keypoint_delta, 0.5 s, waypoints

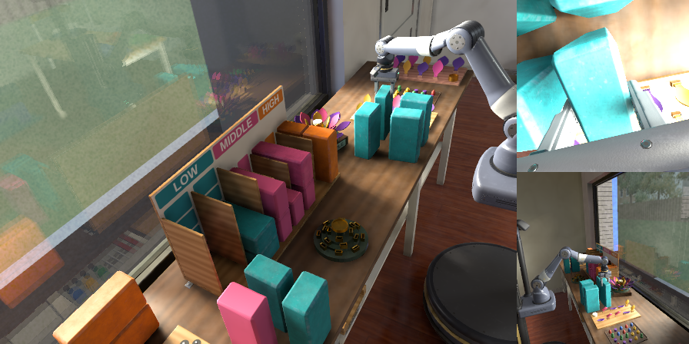R 440 867 1619, 0 100 -1, -87 1 50, 55. Base. Camera 1094, -9 60 80, 99 16 0

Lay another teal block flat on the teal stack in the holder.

R516402491453509546466475543 B500500500
